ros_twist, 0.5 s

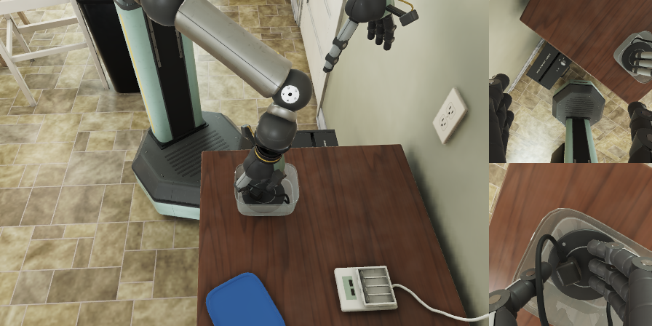R 629 -127 54, -18 -5 -98, 4 100 -6, 40, tips 0 -30 145, 23 27 147, 0 28 147, -23 28 147. L 627 128 324, 0 0 -100, 0 -100 0, 126, tips 0 76 145, 23 -74 147, 0 -74 147, -23 -74 147. Camera 1020 -442 813, -48 35 -80, 59 81 0

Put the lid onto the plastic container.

right_twist: {linear: {x: -0.008, y: -0.015, z: 0.111}, angular: {x: -0.01, y: -0.09, z: -0.03}}
right_gripper: {position: 0.040}
right_thumb: {thumb_x: 0.000, thumb_y: 0.000, thumb_z: 0.000}
right_index: {index_x: 0.000, index_y: 0.000, index_z: 0.000}
right_middle: {middle_x: 0.000, middle_y: 0.000, middle_z: 0.000}
right_ring: {ring_x: 0.000, ring_y: 0.000, ring_z: 0.000}
left_twist: {linear: {x: 0.000, y: 0.000, z: 0.000}, angular: {x: 0.00, y: 0.00, z: 0.00}}
left_gripper: {position: 0.126}
left_thumb: {thumb_x: 0.000, thumb_y: 0.000, thumb_z: 0.000}
left_index: {index_x: 0.000, index_y: 0.000, index_z: 0.000}
left_middle: {middle_x: 0.000, middle_y: 0.000, middle_z: 0.000}
left_ring: {ring_x: 0.000, ring_y: 0.000, ring_z: 0.000}
